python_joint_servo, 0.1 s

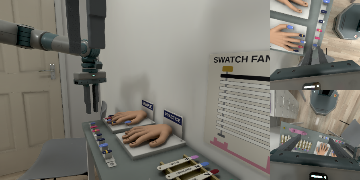R joints 116 30 -100 113 -68 85 -100, 512 -102 323, 0 0 -100, 0 100 0, 128. L joints 87 42 -98 96 -94 80 -21, 632 248 88, 1 0 -100, -97 -23 -1, 23. Torso joints 722. Camera 426 -408 288, 54 83 -17, 84 -55 0
right.servo_j([2.028, 0.529, -1.745, 1.979, -1.188, 1.479, -1.743])
right.gripper.move(0.128)
left.servo_j([1.510, 0.728, -1.716, 1.683, -1.648, 1.388, -0.374])
left.gripper.move(0.023)
torso.move(0.722)

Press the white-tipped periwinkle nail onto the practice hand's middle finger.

left.servo_j([1.514, 0.724, -1.722, 1.681, -1.646, 1.389, -0.932])
